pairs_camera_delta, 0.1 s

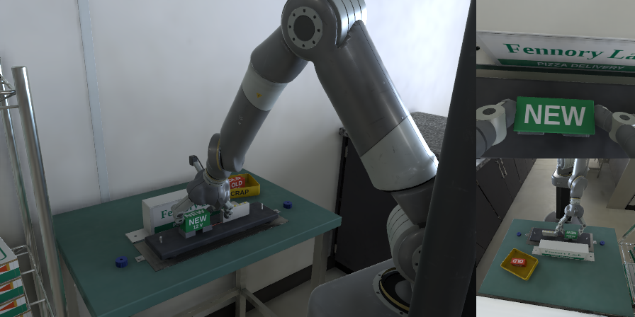R -121 157 1074, -34 62 71, 81 -19 56, 73, tips 0 -50 176, 30 95 176, 0 46 178, -30 95 176. Camera 591, 1 -94 -33

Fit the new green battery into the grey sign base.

position x=+0 y=+2 z=+1 rotation rx=+0.0 ry=+0.0 rz=+0.0 grip=-15 thumb thumb_x=+0 thumb_y=+31 thumb_z=-7 index index_x=+0 index_y=+0 index_z=+0 middle middle_x=+0 middle_y=-48 middle_z=-15 ring ring_x=+0 ring_y=-1 ring_z=+0
